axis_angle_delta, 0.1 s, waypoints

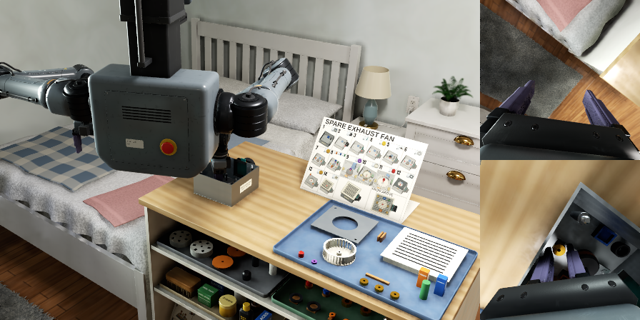R 413 -65 49, -4 2 -100, 93 35 -3, 27. L 331 401 182, 1 0 -100, 0 -100 0, 94. Base. Camera -1273 -488 1004, 88 18 -44, 20 -98 2

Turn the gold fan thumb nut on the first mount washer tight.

right position: -0.2 0.2 -0.7; rotation: 0.03 -0.07 1.00 1.8
left position: 0.0 0.0 0.0; rotation: 0.28 -0.56 0.78 0.2
base: 0.0 0.0 0.0
